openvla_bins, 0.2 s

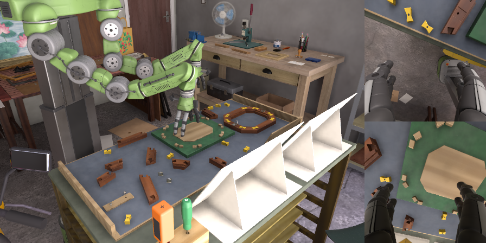R 23 20 1361, 1 89 46, 50 -41 77, 126, tips 18 -74 147, 18 74 147, -18 74 147, -18 -74 147. L 79 -182 1746, 1 89 46, -50 41 -77, 126, tips 18 74 147, 18 -74 147, -18 -74 147, -18 74 147. Base. Camera 1633, -2 -89 -46

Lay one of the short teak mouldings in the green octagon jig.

125 130 126 128 125 127 253 128 133 128 128 123 128 128 123 128 128 133 128 128 128 128 128 128 128 255 128 128 128 128 128 128 128 128 128 128 128 128 128 128 128
